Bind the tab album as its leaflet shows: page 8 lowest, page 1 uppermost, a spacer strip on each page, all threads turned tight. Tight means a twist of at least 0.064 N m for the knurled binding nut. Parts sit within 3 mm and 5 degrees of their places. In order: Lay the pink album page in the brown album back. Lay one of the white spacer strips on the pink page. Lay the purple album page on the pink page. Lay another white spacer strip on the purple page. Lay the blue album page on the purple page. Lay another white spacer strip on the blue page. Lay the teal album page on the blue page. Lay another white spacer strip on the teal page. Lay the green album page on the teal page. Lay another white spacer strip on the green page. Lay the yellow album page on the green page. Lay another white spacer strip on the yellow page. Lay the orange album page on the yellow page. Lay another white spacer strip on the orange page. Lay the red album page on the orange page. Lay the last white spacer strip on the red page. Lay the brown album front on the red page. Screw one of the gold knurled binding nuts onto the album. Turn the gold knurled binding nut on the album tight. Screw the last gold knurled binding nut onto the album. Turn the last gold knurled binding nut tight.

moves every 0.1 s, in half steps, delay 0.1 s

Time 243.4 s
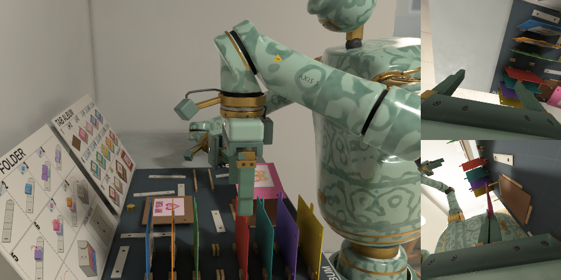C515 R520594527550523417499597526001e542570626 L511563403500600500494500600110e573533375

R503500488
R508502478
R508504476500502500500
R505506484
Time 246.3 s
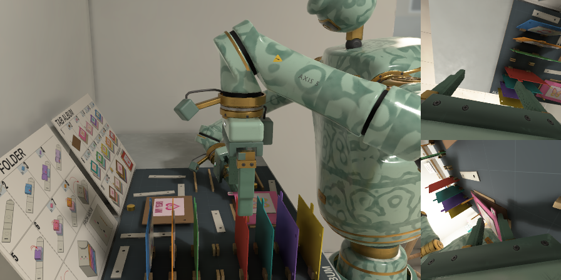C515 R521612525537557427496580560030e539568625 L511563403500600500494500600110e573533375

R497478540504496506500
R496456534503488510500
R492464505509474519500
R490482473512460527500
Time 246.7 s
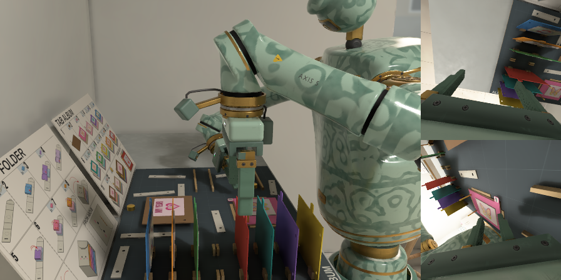C515 R519606529539564434479576562030e538563627 L511563404500600500494500600110e573533375

R487496457514454531500
R487498453514454533500
R487498455512456533500
R485498455512456533500
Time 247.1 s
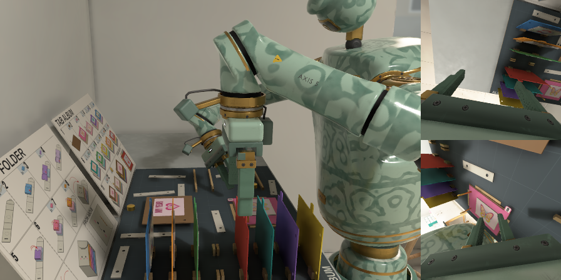C515 R517605520541577452447563557030e524562612 L511563403500600500494500600110e572533375

R485500455514456533500
R483498455514456533500
R483498455514456533500
R483498457514456533500
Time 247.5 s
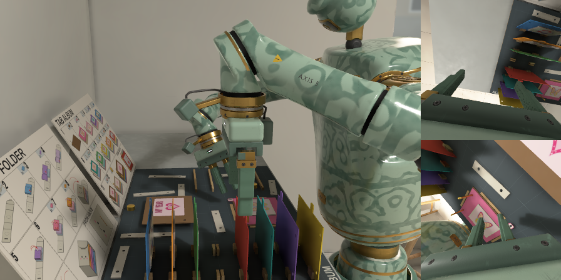C515 R513605511534590473419542539030e514557595 L511563403500600500494500600110e572533375

R481496455512456533500
R481496455512456533500
R481496455512456533500
R479502454514456533500
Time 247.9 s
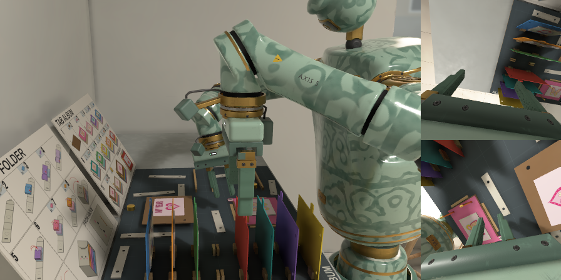C515 R509605501517598490402518512030e509552578 L511563403500600500494500600110e572533375

R479522456512460531500
R483542463510466527500
R492544477505480516500
R497534492502492506500
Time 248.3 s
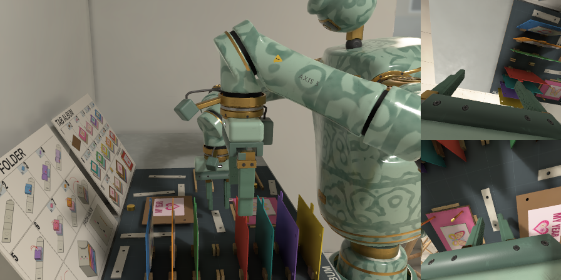C515 R505611493501600500401501489030e509554566 L511563403500600500494500600110e572533375

R500518500
hold
hold
R502500500
hold
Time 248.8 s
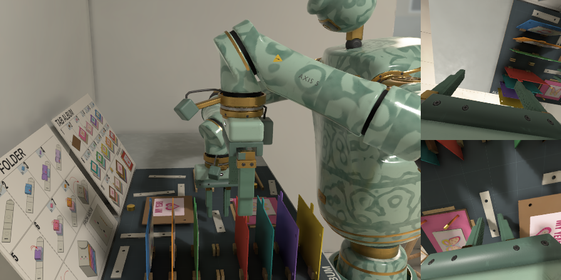C515 R505614493500600500401500488030e510555565 L511563403500600500494500600110e573533375

hold
R502502500
R502506502
R502510502
R500510502
R500510502
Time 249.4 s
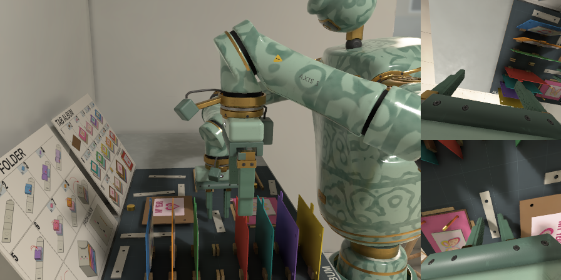C515 R505616493500600500401500488030e510557566 L511563403500600500494500600110e573533375

R502508502
R502506500
R500504500
R500504500
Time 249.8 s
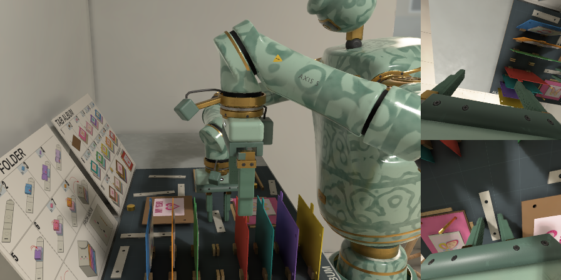C515 R505617493500600500401500488030e510558566 L511563403500600500494500600110e573533375

hold
R502502500
R502502500
R500502500
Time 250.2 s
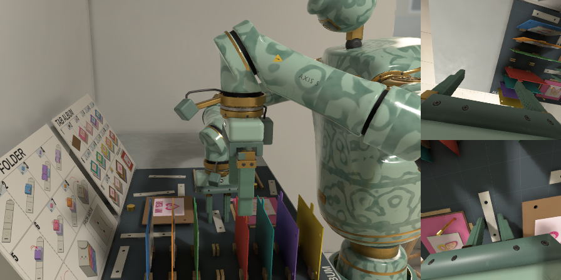C515 R505618493500600500401500488030e511558566 L511563403500600500494500600110e573533375

R500504500
R500500500
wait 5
R502500500500500500470
hold
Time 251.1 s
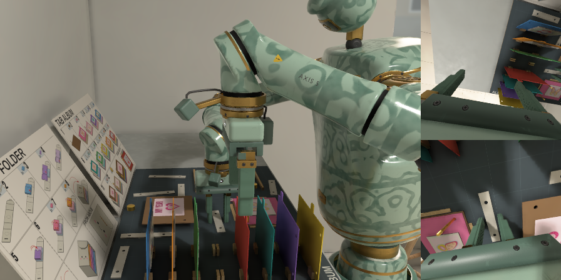C515 R505618493500600500401500488025e511558566 L511563403500600500494500600110e573533375

hold
hold
hold
hold
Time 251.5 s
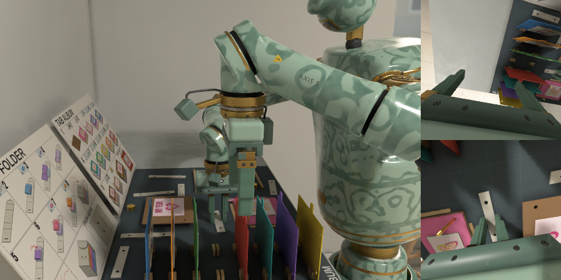C515 R505618493500600500401500488019e511558565 L511563403500600500494500600110e573533375

hold
R502468502500502500500
R506438502500508500500
R516430505500524500500
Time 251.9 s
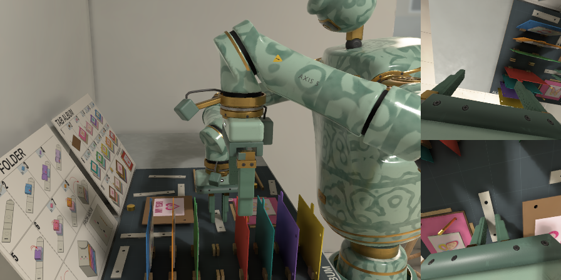C515 R505614493500600500401500489019e509553566 L511563403500600500494500600110e573533375

R528442506500542500500
R532462508500550500500
R531480510500552498500
R531492510500552498500
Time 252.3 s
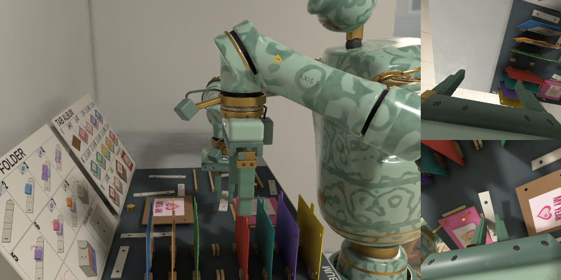C515 R511603495499600500403500524019e507544568 L511563403500600500494500600110e573533375

R532494508500552500500
R532494508500552500500e498482502
R533494508500552498500
R533496510500554498500
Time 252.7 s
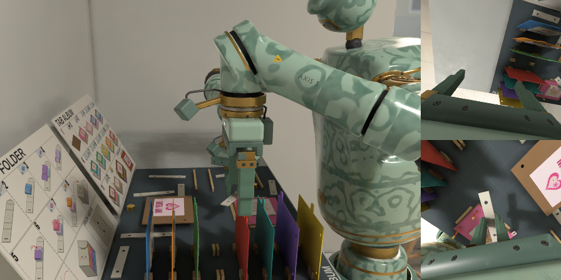C515 R517602497499600500416500555019e507539568 L511563403500600500494500600110e572533375

R532494508500552500500
R532494508500552500500
R532494508500552500500
R532494508500552498500
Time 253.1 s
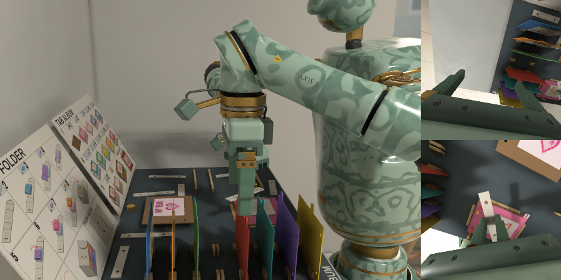C515 R523601498499600500443500582019e507533568 L511563403500600500494500600110e572533375

R532494508500552498500e502480496
R531496510500552500500e502480494
R531498510500550500500e503480492
R524506508500538500500
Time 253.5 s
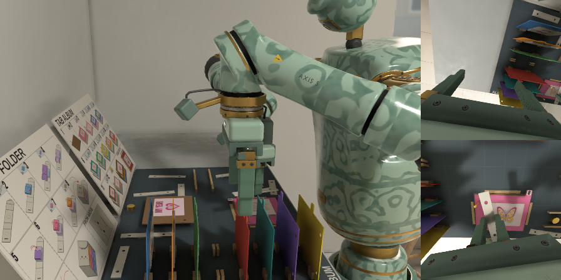C515 R530601500499600500478500597019e507528567 L511563403500600500494500600110e572533375

R514512503500524500500
R508510503
hold
R500500500
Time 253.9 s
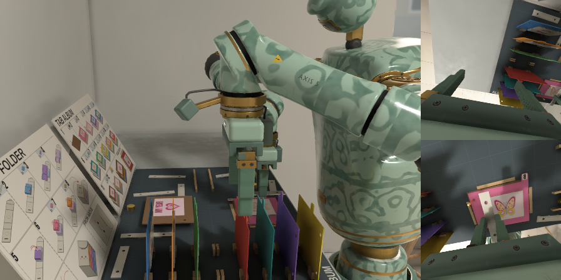C515 R533602501500600500493500600019e507528566 L511563403500600500494500600110e572533375

hold
hold
hold
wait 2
R502500476
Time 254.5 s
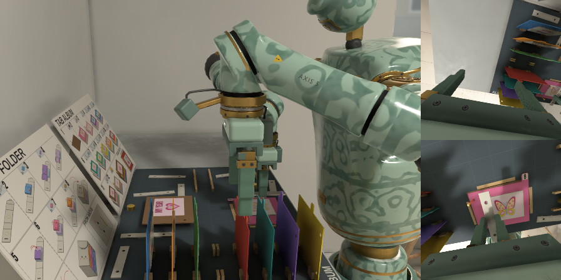C515 R533602501500600500492500600019e507528566 L511563403500600500494500600110e572533375

R503500452500502500500
R506502450
R503502462
R501504480
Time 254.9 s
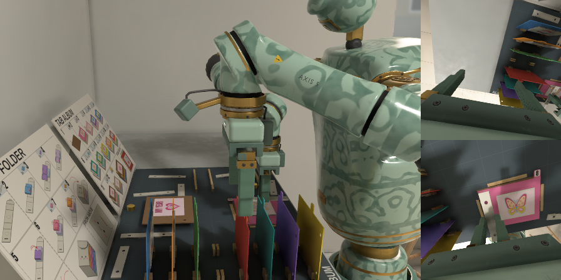C515 R533603492500600500493500600019e508529557 L511563403500600500494500600110e572533375

R500506494
R502508500
R502508500
R502512500
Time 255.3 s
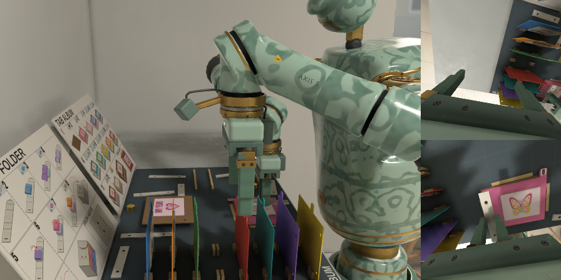C515 R533605491500600500493500600019e508530556 L511563403500600500494500600110e572533375

R500516500
R500512502
hold
R502500500
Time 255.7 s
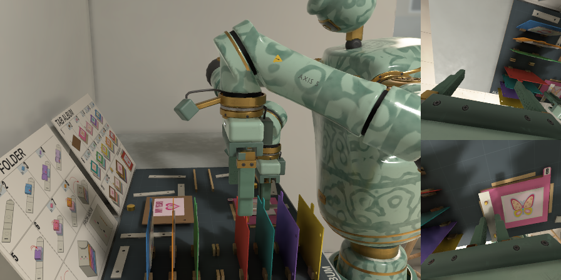C515 R533607491500600500493500600019e508531556 L511563403500600500494500600110e572533375

hold
hold
hold
R500522500
R500544500e500540498
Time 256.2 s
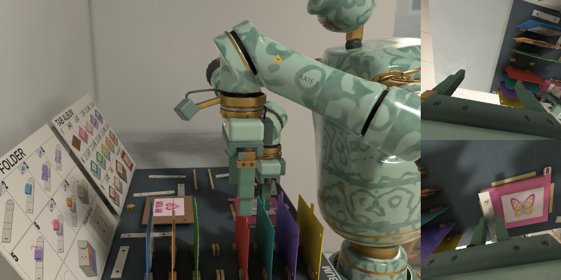C515 R533607491500600500493500600019e508533556 L511563403500600500494500600110e572533375

R500546502
R500532502
R502516500
R502506500
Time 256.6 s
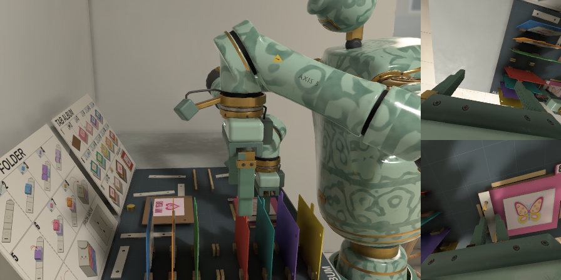C515 R533616491500600500493500600019e509539555 L511563403500600500494500600110e573533375

hold
hold
R500498500500500500510
R500496500500500500505
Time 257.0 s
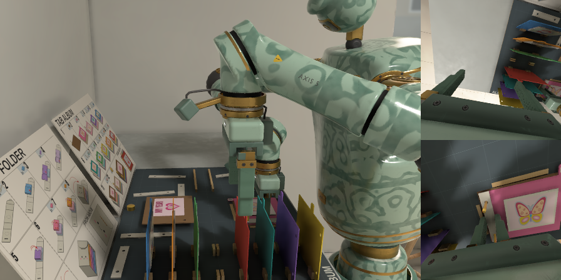C515 R533616491500600500493500600021e509539556 L511563403500600500494500600110e573533375

R500494500
R500488500
R502460500
R498428500500498502500
